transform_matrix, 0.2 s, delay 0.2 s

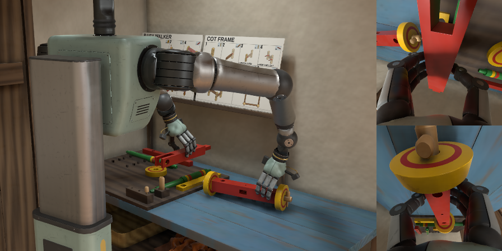R 620 -296 62, 1 31 -95, -100 2 0, 39, tips 0 -31 144, 23 25 146, 0 26 146, -23 27 146. L 621 82 165, 26 -26 -93, 17 96 -22, 43, tips 0 31 144, 23 -28 146, 0 -30 146, -23 -31 146. Base. Camera -1014 -947 731, 83 51 -23, 53 -85 0
right matrix: -0.016 -1.000 0.010 0.620 -0.951 0.018 0.310 -0.296 -0.310 -0.004 -0.951 0.062; gripper: 0.039; thumb: 0.000 -0.031 0.144; index: 0.023 0.025 0.146; middle: 0.000 0.026 0.146; ring: -0.023 0.027 0.146
left matrix: -0.949 0.172 0.263 0.621 0.100 0.959 -0.265 0.082 -0.298 -0.225 -0.928 0.165; gripper: 0.043; thumb: 0.000 0.031 0.144; index: 0.023 -0.028 0.146; middle: 0.000 -0.030 0.146; ring: -0.023 -0.031 0.146
base: 0.000 0.000 0.000

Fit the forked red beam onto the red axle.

right matrix: -0.017 -1.000 0.011 0.620 -0.951 0.020 0.310 -0.296 -0.310 -0.005 -0.951 0.063; gripper: 0.025; thumb: 0.000 -0.007 0.137; index: 0.023 0.011 0.142; middle: 0.000 0.012 0.142; ring: -0.023 0.012 0.143
left matrix: -0.952 0.137 0.275 0.556 0.065 0.965 -0.256 0.000 -0.301 -0.226 -0.927 0.175; gripper: 0.028; thumb: 0.000 0.006 0.137; index: 0.023 -0.015 0.143; middle: 0.000 -0.016 0.143; ring: -0.023 -0.018 0.144
